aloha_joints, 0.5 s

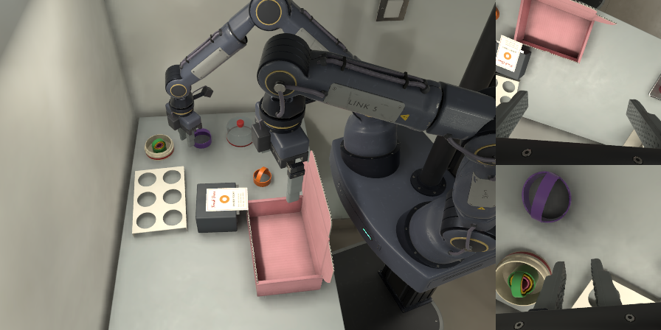R joints 24 43 -3 79 -21 50 -35, 510 -434 93, 1 -1 -100, -36 93 -1, 28. L joints -39 25 -6 63 -14 103 31, 437 63 475, 0 0 -100, 0 100 0, 110. Torso joints 582. Base. Camera 657 521 1085, -22 -61 -76, -94 35 -1
[-0.678, 0.443, -0.112, 1.097, -0.251, 1.792, 0.539, 1.00, 0.414, 0.748, -0.057, 1.381, -0.364, 0.877, -0.611, 0.25, 0.582, 0.000, 0.000, 0.000]

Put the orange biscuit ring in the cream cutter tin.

[-0.677, 0.444, -0.113, 1.096, -0.251, 1.791, 0.539, 1.00, 0.294, 0.530, -0.091, 1.914, -0.487, 0.627, -0.537, 0.25, 0.582, 0.000, 0.000, 0.000]
